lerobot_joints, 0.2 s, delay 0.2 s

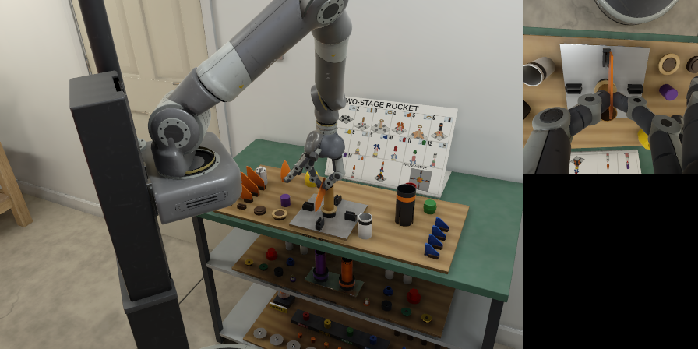R joints 24 48 45 123 -65 40 -80, 463 130 170, -6 6 -100, -64 76 8, 0, tips 0 -11 176, 30 105 172, 0 10 178, -30 95 175. Torso joints 907. Base. Camera -65 -970 912, 26 83 -50, 94 -34 -9
{"j1.pos": 24.5, "j2.pos": 47.9, "j3.pos": 45.2, "j4.pos": 123.5, "j5.pos": -65.4, "j6.pos": 40.3, "j7.pos": -79.9, "grip.pos": 0, "thumb_x.pos": 0.0, "thumb_y.pos": -11.1, "thumb_z.pos": 175.7, "index_x.pos": 30.3, "index_y.pos": 104.7, "index_z.pos": 172.4, "middle_x.pos": 0.0, "middle_y.pos": 9.7, "middle_z.pos": 177.7, "ring_x.pos": -30.3, "ring_y.pos": 95.3, "ring_z.pos": 175.3, "t1.pos": 907.0, "forward.pos": 0.0, "left.pos": 0.0, "turn_left.pos": 0.0}

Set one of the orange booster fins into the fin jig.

{"j1.pos": 19.7, "j2.pos": 50.5, "j3.pos": 40.8, "j4.pos": 121.9, "j5.pos": -69.6, "j6.pos": 37.6, "j7.pos": -74.6, "grip.pos": 0, "thumb_x.pos": 0.0, "thumb_y.pos": -1.7, "thumb_z.pos": 171.9, "index_x.pos": 30.3, "index_y.pos": 108.1, "index_z.pos": 170.1, "middle_x.pos": 0.0, "middle_y.pos": -5.2, "middle_z.pos": 170.8, "ring_x.pos": -30.3, "ring_y.pos": 95.0, "ring_z.pos": 175.5, "t1.pos": 906.0, "forward.pos": 0.1, "left.pos": 0.0, "turn_left.pos": 0.0}
